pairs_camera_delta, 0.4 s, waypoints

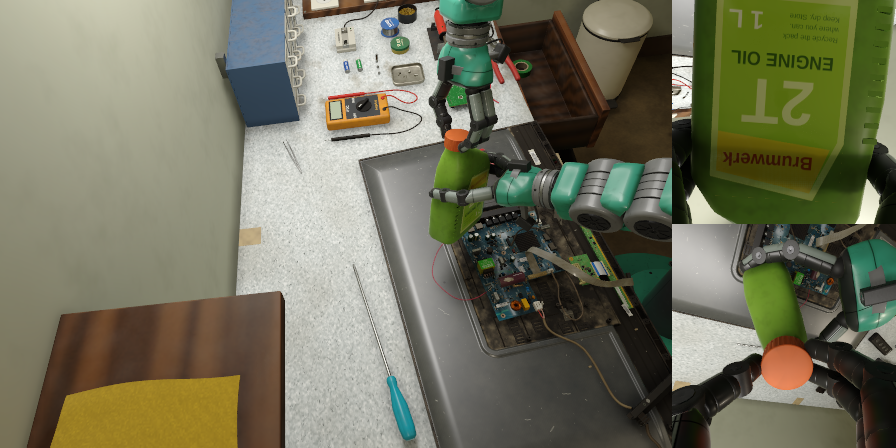R 194 -141 809, 5 80 60, 55 48 -69, 31, tips 0 -23 144, 12 24 146, -12 24 146. L 213 -81 886, -70 -17 70, -67 50 -55, 104, tips 0 59 146, 12 -62 147, -12 -61 147. Camera 939, -12 -54 -83

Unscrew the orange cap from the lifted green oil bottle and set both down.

R: position x=+0 y=-6 z=-5 rotation rx=-3.3 ry=-40.0 rz=-30.4 grip=-15 thumb thumb_x=+0 thumb_y=+30 thumb_z=-14 index index_x=+0 index_y=-25 index_z=-9 middle middle_x=+0 middle_y=-26 middle_z=-10 | L: position x=+0 y=+0 z=+1 rotation rx=+0.1 ry=+0.2 rz=+0.0 grip=-15 thumb thumb_x=+0 thumb_y=-37 thumb_z=-1 index index_x=+0 index_y=+32 index_z=+1 middle middle_x=+0 middle_y=+27 middle_z=+2
